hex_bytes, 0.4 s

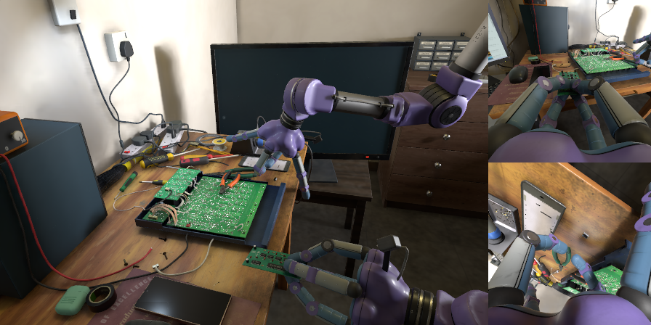R 47 477 835, -36 91 23, -55 0 -84, 17, tips 0 -19 163, 146 0 158, 0 18 162, -143 0 160. L 77 435 406, -86 7 51, 31 -71 63, 2, tips 0 10 177, 11 2 178, -1 -11 178, -11 -1 177. Camera 506, -1 48 88, 100 3 0

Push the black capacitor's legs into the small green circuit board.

8537FC7D970081C5B7E92800800800800800800800800800800800800800800800800800800FFF800800800800800800800800800800800800
